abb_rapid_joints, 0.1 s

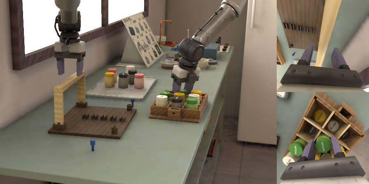R joints -43 5 -45 81 -55 -53 102, -60 -49 70, 24 -13 -96, -48 -88 0, 45. L joints -13 54 -45 114 26 -65 -18, 198 310 179, 0 0 -100, 93 36 0, 55. Torso joints 673. Base. Camera -806 1523 539, 50 -83 -27, -85 -52 2
T_ROB_R: MoveAbsJ [-43.2,4.6,-44.5,81.5,-54.7,-52.6,102.5], vmax, fine, tool0;
T_ROB_R: g_MoveTo 45.4;
T_ROB_L: MoveAbsJ [-12.9,53.7,-44.7,114.1,25.9,-65.5,-17.7], vmax, fine, tool0;
T_ROB_L: g_MoveTo 54.8;
Set_torso [672.6];
Set_base [0.0,0.0,0.0];

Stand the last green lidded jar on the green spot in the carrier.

T_ROB_R: MoveAbsJ [-43.3,4.6,-44.5,81.8,-54.7,-52.7,102.3], vmax, fine, tool0;
T_ROB_R: g_MoveTo 54.4;
